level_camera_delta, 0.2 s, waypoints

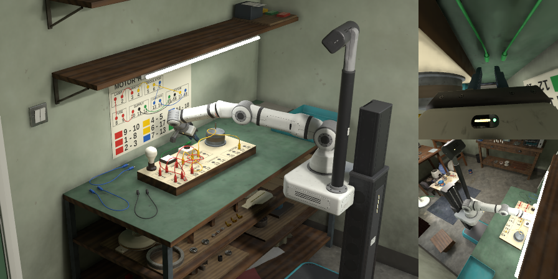R -71 1289 2956, 41 72 56, -81 0 59, 29. Base. Camera 1337, 0 40 92, 100 -1 0

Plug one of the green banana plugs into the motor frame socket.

R501506500 B500500499
